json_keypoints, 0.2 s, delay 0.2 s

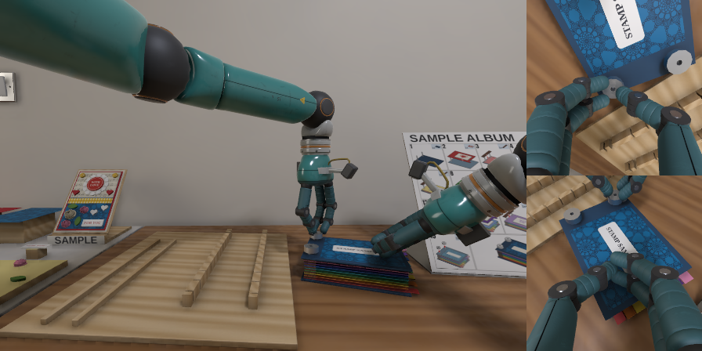R 625 134 64, 14 76 -63, 98 -18 1, 0, tips 0 -5 145, 12 4 147, -12 3 146. L 653 267 68, 1 -1 -100, -99 16 -1, 6, tips 0 10 143, 12 -14 146, -12 -13 146. Base. Head 36 4. Camera 172 53 213, 81 58 -8, 58 -81 0
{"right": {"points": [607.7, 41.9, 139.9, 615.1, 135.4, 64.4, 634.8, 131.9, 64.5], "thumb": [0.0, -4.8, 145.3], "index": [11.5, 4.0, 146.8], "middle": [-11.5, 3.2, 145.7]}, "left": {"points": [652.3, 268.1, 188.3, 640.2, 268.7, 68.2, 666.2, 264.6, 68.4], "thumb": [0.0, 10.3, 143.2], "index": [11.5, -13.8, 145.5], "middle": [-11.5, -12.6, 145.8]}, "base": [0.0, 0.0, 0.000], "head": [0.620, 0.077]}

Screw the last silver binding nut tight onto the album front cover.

{"right": {"points": [608.1, 41.6, 136.5, 615.2, 134.8, 60.6, 634.9, 131.2, 60.7], "thumb": [0.0, -2.2, 144.1], "index": [11.5, 1.8, 145.7], "middle": [-11.5, 2.5, 145.4]}, "left": {"points": [652.1, 268.6, 186.3, 642.9, 269.1, 66.2, 662.6, 265.6, 66.4], "thumb": [0.0, -5.7, 134.2], "index": [11.5, 0.3, 139.5], "middle": [-11.5, 2.0, 138.8]}, "base": [-0.1, 0.0, 0.000]}
